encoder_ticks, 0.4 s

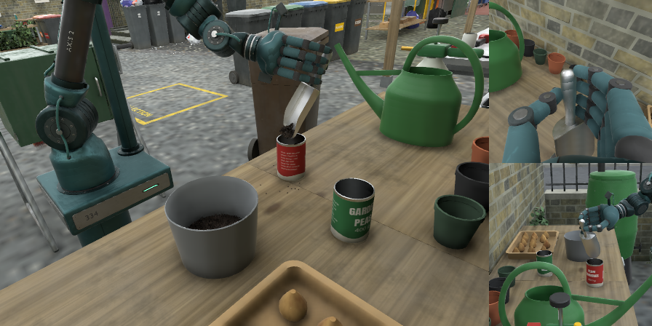R joints -54 18 122 32 -30 100, 525 432 1105, 87 43 -24, 48 -84 24, 14, tips 0 -19 144, 35 12 147, 12 14 146, -12 13 147, -35 11 146. Camera 966 -201 1278, -66 57 -48, 68 73 -7
1433,2257,3433,2407,1705,3185,14,0,-19,144,35,12,147,12,14,146,-12,13,147,-35,11,146

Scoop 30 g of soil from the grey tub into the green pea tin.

1475,2251,3285,2443,2006,3051,0,0,6,133,35,2,143,12,-3,139,-12,2,143,-35,3,143
